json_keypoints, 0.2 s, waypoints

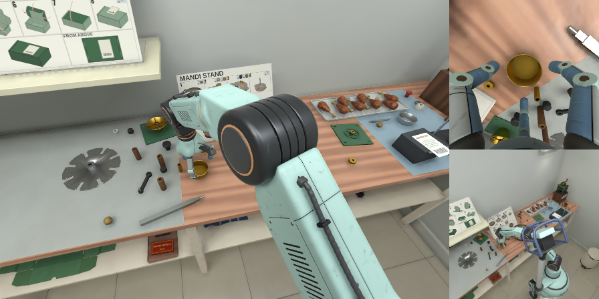R 523 302 64, 5 -9 -99, -44 89 -10, 92, tips 0 -54 147, 47 27 146, -47 27 146. Base. Head -1 48. Camera 52 209 655, 67 -1 -74, -2 -100 0
{"arm": {"points": [517.2, 312.6, 183.0, 547.8, 251.9, 69.3, 498.6, 352.3, 58.0], "thumb": [0.0, -54.3, 146.5], "index": [46.8, 27.1, 146.5], "middle": [-46.9, 27.1, 146.5]}, "base": [0.0, 0.0, 0.000], "head": [-0.021, 0.836]}

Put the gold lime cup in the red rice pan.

{"arm": {"points": [516.7, 311.9, 179.8, 547.6, 251.2, 66.0, 498.0, 352.1, 54.7], "thumb": [0.0, -54.5, 146.5], "index": [47.2, 27.7, 146.2], "middle": [-47.2, 27.7, 146.2]}}
